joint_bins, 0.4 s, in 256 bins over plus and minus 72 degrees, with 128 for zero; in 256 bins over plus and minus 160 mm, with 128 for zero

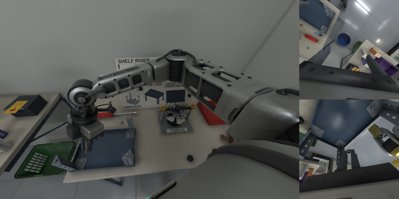R joints 83 9 -94 98 -83 66 143, 321 110 131, -23 35 -91, -84 -54 0, 12. L joints 104 61 -82 90 97 -110 31, 449 350 309, 0 0 -100, 0 100 0, 110. Torso joints 485. Base. Head -26 46. Camera 113 -35 499, 63 -30 -72, -44 -90 0

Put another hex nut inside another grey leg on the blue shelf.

117 108 122 99 123 122 119 0 128 128 128 128 128 128 128 255 128 128 128 128 128 128
